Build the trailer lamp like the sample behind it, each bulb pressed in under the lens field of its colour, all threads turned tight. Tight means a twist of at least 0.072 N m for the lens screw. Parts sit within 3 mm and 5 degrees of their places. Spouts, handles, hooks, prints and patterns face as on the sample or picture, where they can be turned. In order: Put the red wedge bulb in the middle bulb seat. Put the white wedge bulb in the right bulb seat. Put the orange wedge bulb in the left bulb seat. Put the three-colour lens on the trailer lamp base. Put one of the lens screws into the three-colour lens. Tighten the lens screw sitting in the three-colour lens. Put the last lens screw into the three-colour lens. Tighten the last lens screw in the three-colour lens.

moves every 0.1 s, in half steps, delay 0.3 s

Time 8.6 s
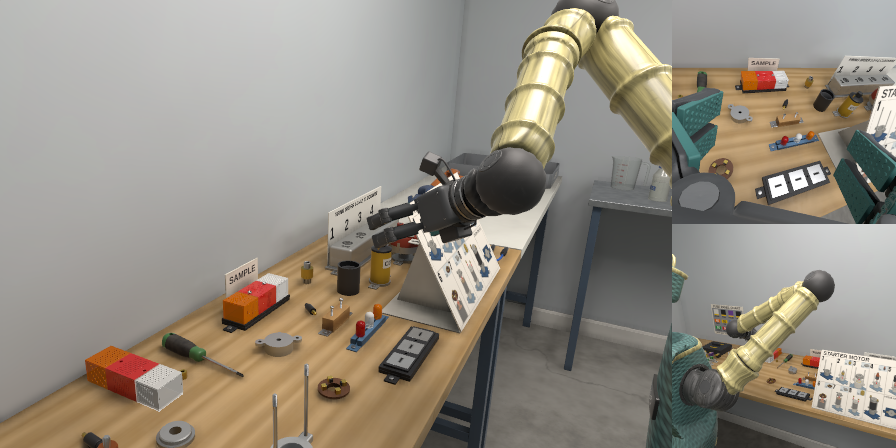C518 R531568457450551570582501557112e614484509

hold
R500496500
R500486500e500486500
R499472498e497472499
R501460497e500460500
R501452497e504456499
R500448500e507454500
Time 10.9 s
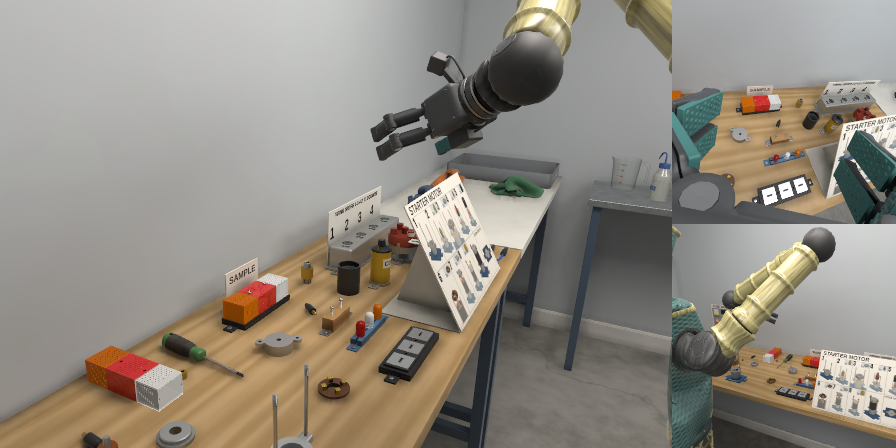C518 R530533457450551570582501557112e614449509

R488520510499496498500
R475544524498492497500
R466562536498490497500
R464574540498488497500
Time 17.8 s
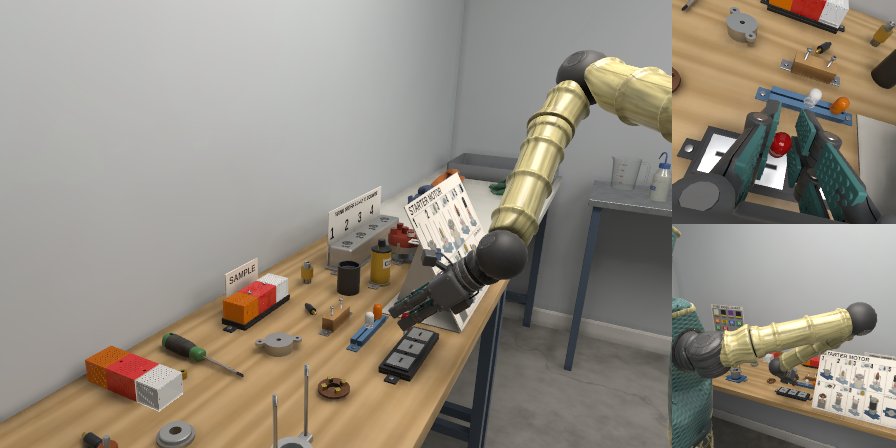C518 R539623485436568534547499588018e634511542

R499500498
hold
hold
R500504500
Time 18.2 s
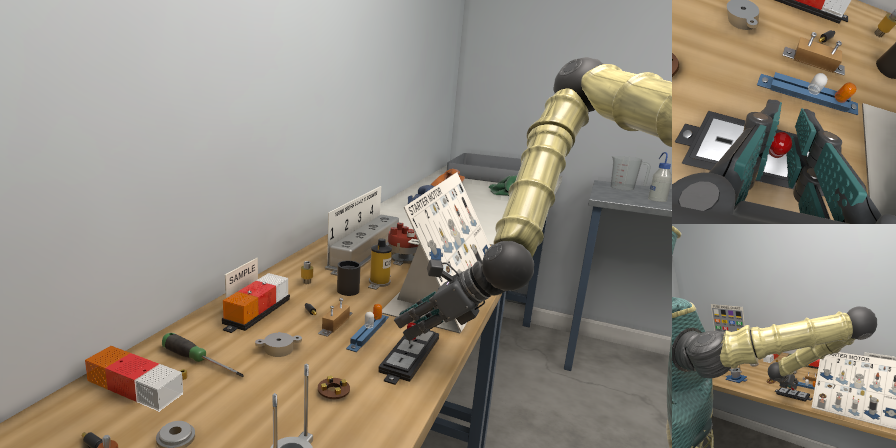C518 R541626484436568534547499588018e634514542

R502510499
R501512497
R499512498
R499512498
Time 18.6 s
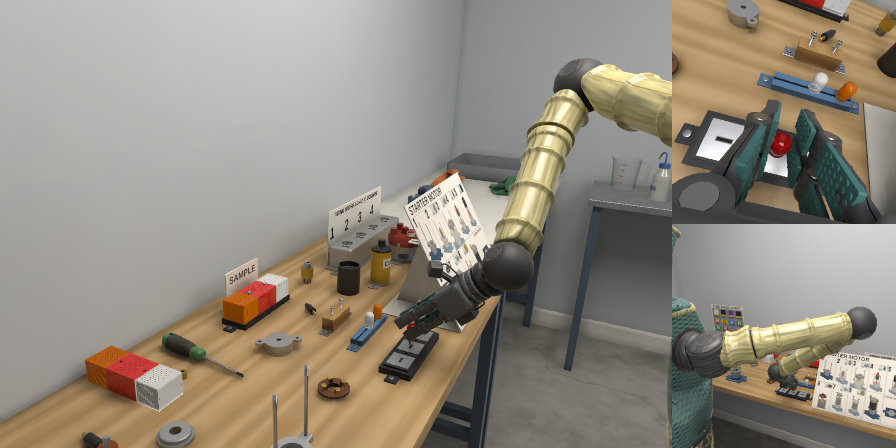C518 R541627484436568534547499588018e633514542

R500510500
R500506500
hold
hold
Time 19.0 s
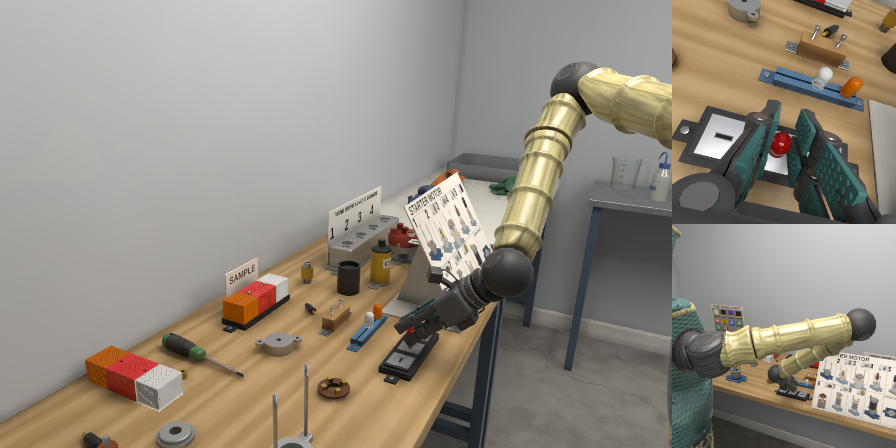C518 R541630484436569534547499588018e632516542

R500506500
R500514500e486504497
R500520500e484506498
R498524501e486514497
R498526501
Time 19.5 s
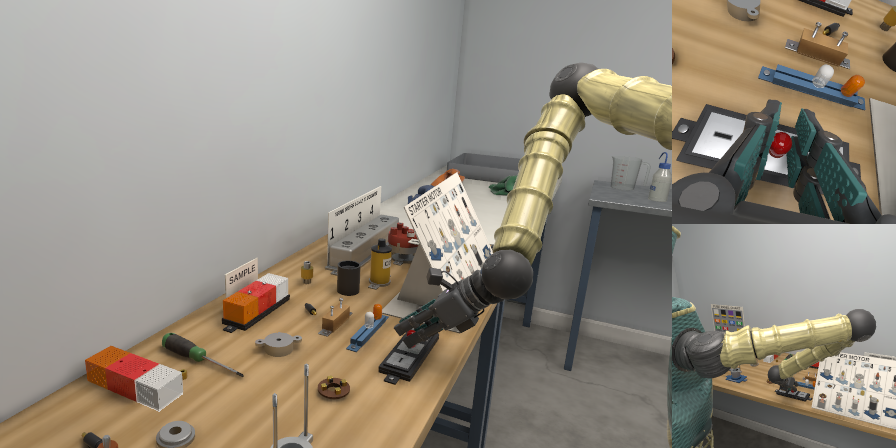C518 R541631484436568534547499588018e631517542

R498524501
R498518501
R498510501
R498502501
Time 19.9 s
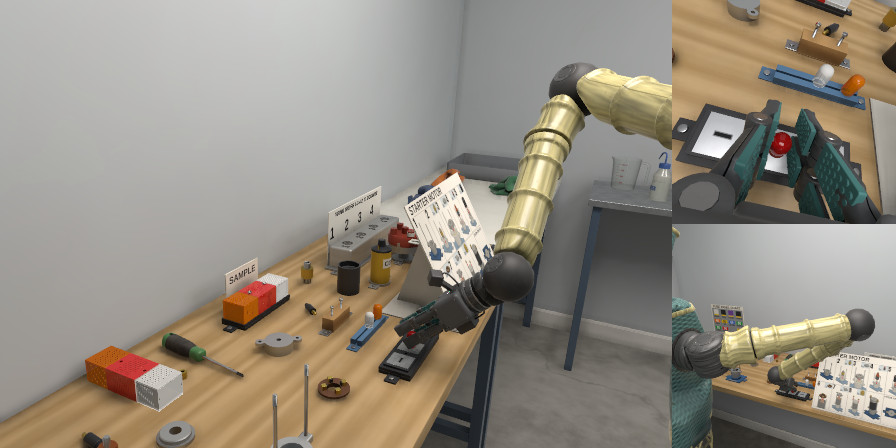C518 R541631484435568535547499588018e630517542

R498498501
R498496501
hold
hold
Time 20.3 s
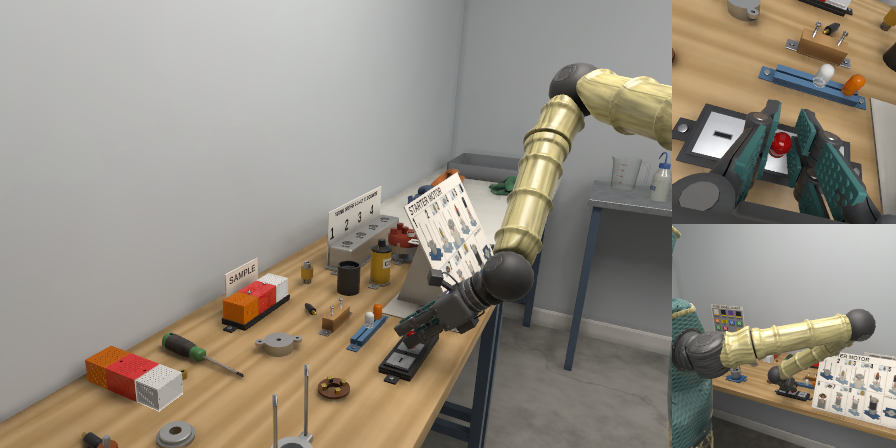C518 R541631484435568534547500588018e631517542

R497496499502500499515
hold
hold
hold
R500490500
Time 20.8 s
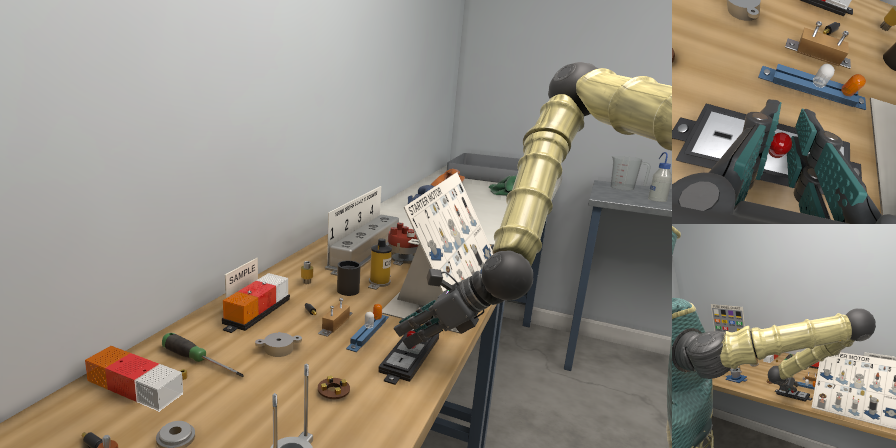C518 R541631484436568535547499588025e631516542

R498472501
R491460508
R480458520
R465466537
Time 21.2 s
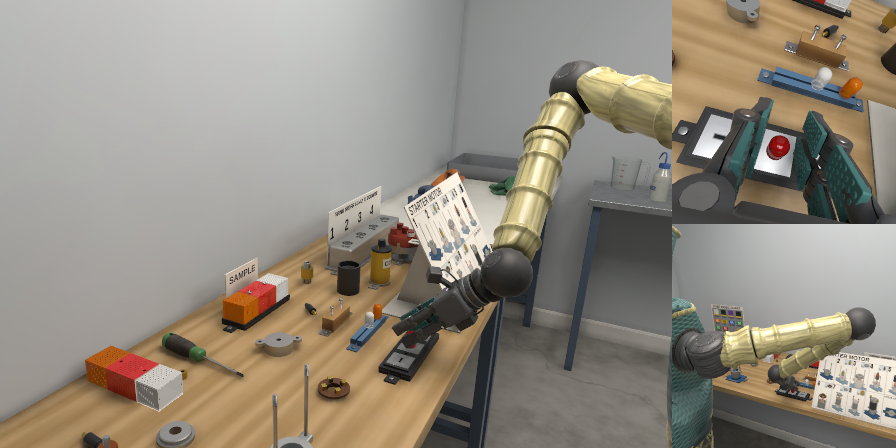C518 R541629484436568535547499588034e631515542

R450478554
R442490564
R442502564
R450512554499500503503
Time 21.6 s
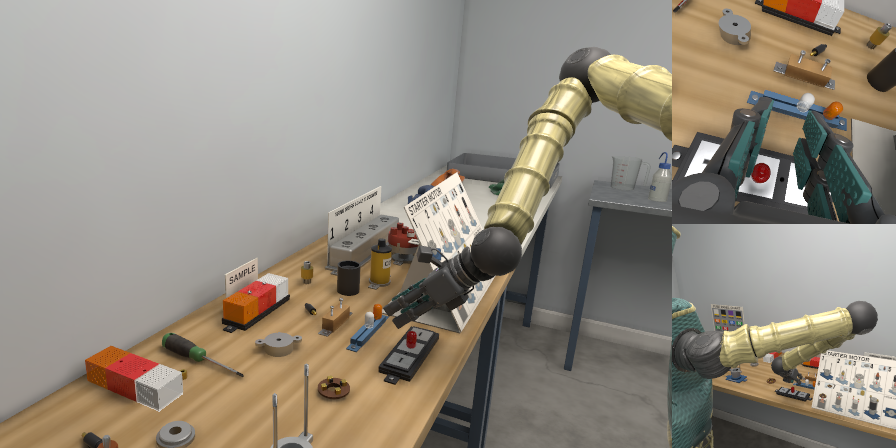C518 R535621490436568535547499588034e635509542

R462520541
R478518524500500500500
R491508508
hold
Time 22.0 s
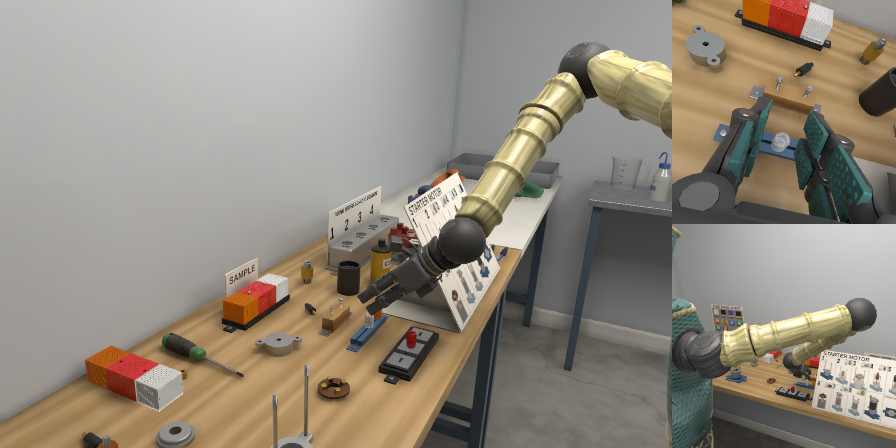C518 R524622503435568534547500588037e634506541

hold
hold
R500500500
hold
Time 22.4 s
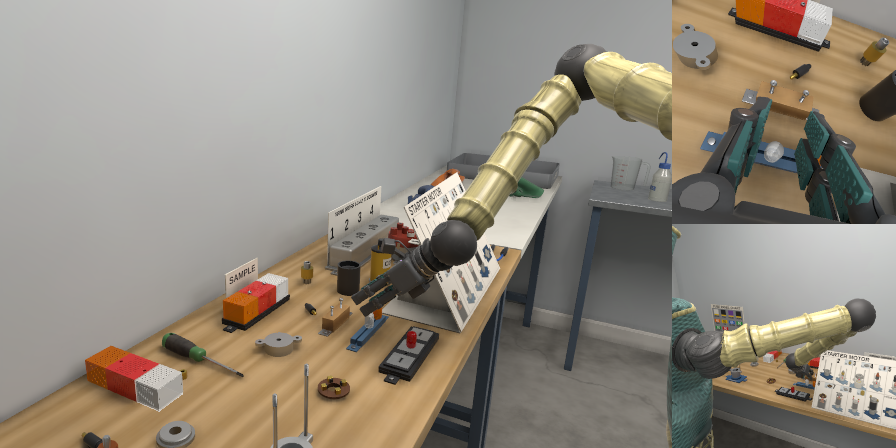C518 R522624505435568534547500588037e633507541

hold
hold
hold
R499510498
R499522498
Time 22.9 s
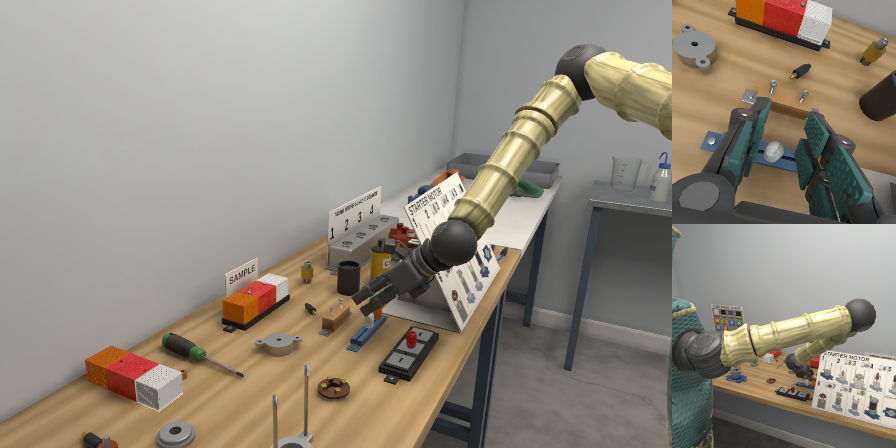C518 R522624506435568534547500588037e633507541

R499530498e484516501
R500530500e483516499
R500524500
R502516499
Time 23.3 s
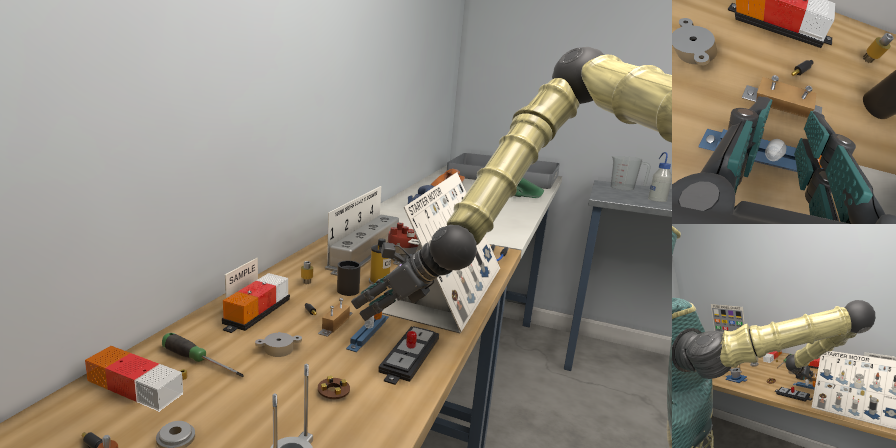C518 R522627505435568534547500588037e631509541

hold
hold
R499500498500500500479
hold
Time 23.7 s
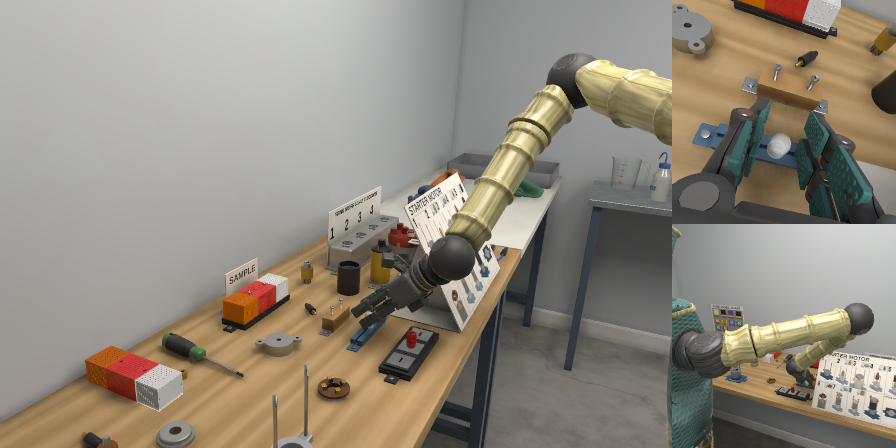C518 R522632506435568534547500588037e629511541

hold
hold
hold
hold
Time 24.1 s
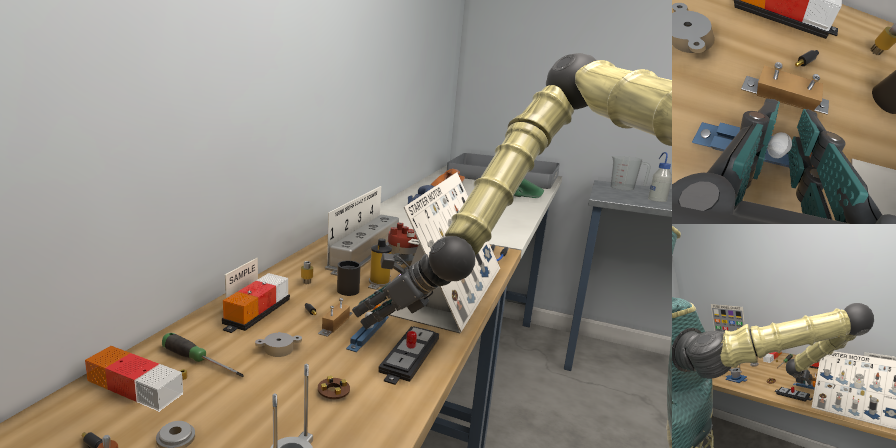C518 R521632505435568534547500588019e629512541

R500482500500500500490
R502466499
R511458495
R522456490
R540462484
